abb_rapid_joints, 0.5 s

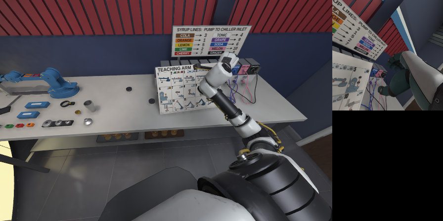R joints 12 52 117 -19 -86 61, 457 -550 301, 35 -60 -72, 42 -58 70, 60, tips 15 9 125, 21 84 125, 4 84 125, -13 85 122, -27 87 109. Torso joints 353. Base. Head -25 48. Camera 78 -36 600, 58 -28 -76, -42 -91 1
MoveAbsJ [11.9,52.5,117.0,-18.5,-85.8,60.7], vmax, fine, tool0;
g_MoveTo 60.3;
Set_thumb [14.8,8.9,124.8];
Set_index [21.0,84.2,125.4];
Set_middle [4.2,84.3,125.4];
Set_ring [-12.5,84.8,121.8];
Set_little [-27.1,86.8,108.8];
Set_torso [352.7];
Set_base [0.0,0.0,0.0];
Set_head [-25.0,48.0];

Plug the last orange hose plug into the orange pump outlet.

MoveAbsJ [11.8,52.6,117.0,-18.4,-85.7,60.9], vmax, fine, tool0;
g_MoveTo 60.1;
Set_thumb [14.7,9.8,124.8];
Set_index [21.0,83.6,125.2];
Set_middle [4.3,84.2,125.3];
Set_ring [-12.8,84.4,121.4];
Set_base [-17.1,-52.3,1.7];
